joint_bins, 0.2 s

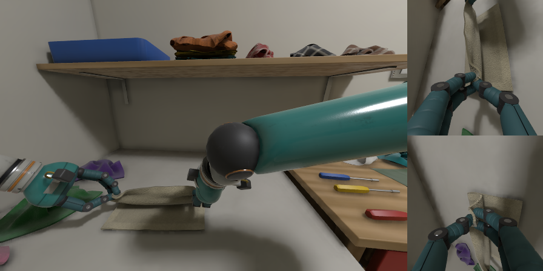R joints 77 32 -86 102 30 -64 -80, 505 31 834, 59 24 -77, -80 3 -60, 0, tips 0 -7 146, 12 5 148, -12 4 147. L joints 58 81 -83 103 128 -10 -19, 485 267 830, 49 -57 -66, -79 2 -61, 0, tips 0 4 146, 12 -7 147, -12 -4 148. Torso joints 484. Base. Head 3 17. Camera 201 5 1085, 95 5 -30, 5 -100 0

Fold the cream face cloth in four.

123 126 125 132 114 125 135 0 128 128 128 128 128 128 128 128 128 117 128 133 132 126 136 121 0 128 128 128 128 128 128 128 128 128 128 128 128 128 128 128
